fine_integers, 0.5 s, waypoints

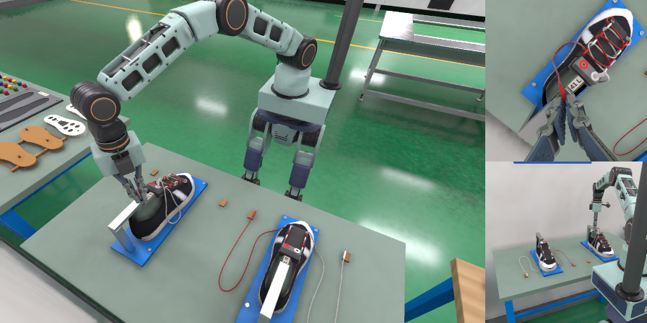R 658 -211 174, 1 1 -100, -86 51 0, 4. Base. Camera 892 206 698, -64 -30 -71, -44 90 2
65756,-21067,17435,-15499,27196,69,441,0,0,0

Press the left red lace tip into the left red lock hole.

65762,-21110,17410,-15696,27181,24,1941,0,1,0
